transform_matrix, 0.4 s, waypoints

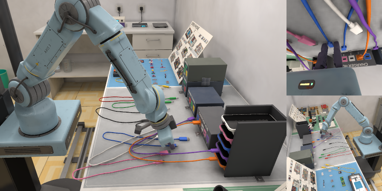R 585 -169 15, 42 0 -91, 0 100 0, 17. Base. Camera 461 -761 532, 4 87 -48, 100 -4 0
matrix: -0.909 0.001 0.417 0.585 0.001 1.000 0.001 -0.169 -0.417 0.002 -0.909 0.015; gripper: 0.017
base: 0.000 0.000 0.000

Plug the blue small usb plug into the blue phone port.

matrix: -0.909 0.002 0.417 0.585 0.003 1.000 0.001 -0.169 -0.417 0.002 -0.909 0.014; gripper: 0.000
